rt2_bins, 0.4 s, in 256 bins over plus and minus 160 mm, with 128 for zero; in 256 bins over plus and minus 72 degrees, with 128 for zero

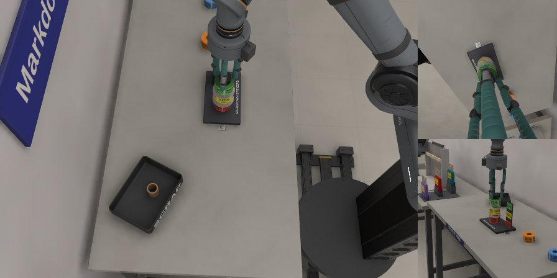R 551 -209 976, 0 0 -100, 93 38 0, 44. Camera 580 433 1902, 1 -44 -90, -100 -5 2

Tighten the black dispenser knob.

0 128 128 128 128 128 128 200
